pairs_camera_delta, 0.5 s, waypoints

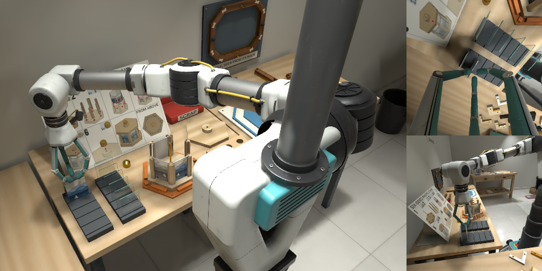R -390 121 1106, -1 78 62, 60 51 -62, 14, tips 0 -13 200, 11 7 199, -11 7 199. Camera 937, 3 -76 -64

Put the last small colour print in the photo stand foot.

position x=+0 y=+19 z=+16 rotation rx=+0.0 ry=+0.0 rz=+0.1 grip=-1 thumb thumb_x=+0 thumb_y=+2 thumb_z=+0 index index_x=-1 index_y=+0 index_z=+0 middle middle_x=+0 middle_y=+0 middle_z=+0
